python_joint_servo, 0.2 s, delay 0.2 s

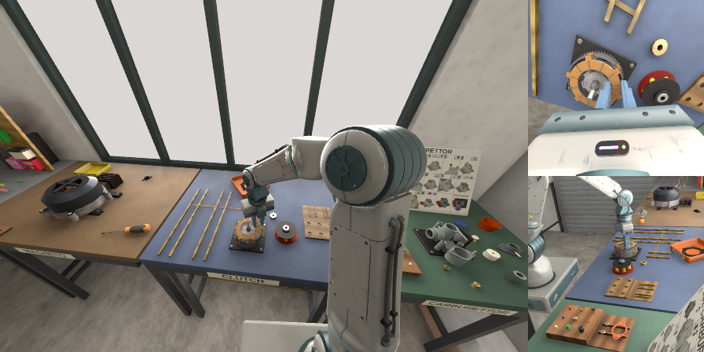R joints -1 19 30 115 -12 50 13, 447 191 68, 0 0 -100, 41 -91 0, 18. Torso joints 391. Base. Camera 11 153 618, 80 3 -60, 4 -100 0
arm.servo_j([-0.021, 0.328, 0.518, 2.004, -0.214, 0.865, 0.230])
arm.gripper.move(0.018)
torso.move(0.391)
base.move(0.000, 0.000, 0.000)

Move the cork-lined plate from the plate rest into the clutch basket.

arm.servo_j([-0.028, 0.348, 0.511, 2.017, -0.230, 0.833, 0.242])
arm.gripper.move(0.015)
